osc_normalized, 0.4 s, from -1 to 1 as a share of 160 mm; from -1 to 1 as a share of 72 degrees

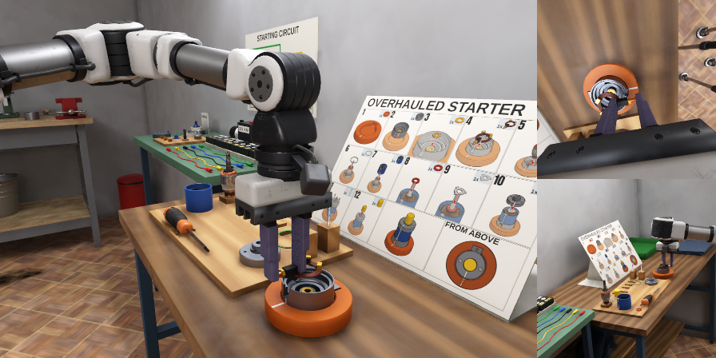R 580 -307 73, 0 -1 -100, -95 32 0, 31. Camera 241 -568 298, 74 63 -25, 64 -77 -2

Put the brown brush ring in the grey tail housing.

[-0.009, -0.011, 0.001, 0.000, 0.000, 0.000, 0.58]
